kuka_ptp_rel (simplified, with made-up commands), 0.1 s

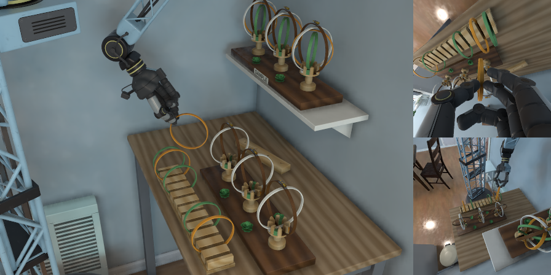R joints 32 75 23 141 35 -75 -88, 443 -134 273, 34 -45 -82, 82 57 2, 5, tips 0 -16 175, 30 18 178, 0 12 178, -30 -25 119. Torso joints 945. Base. Camera -366 -1114 949, 60 61 -51, 71 -70 0

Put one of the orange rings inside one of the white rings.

PTP_REL {A1 -2.14, A2 2.50, A3 0.67, A4 -3.11, A5 2.72, A6 -3.67, A7 1.39}
GRIP(0.0)
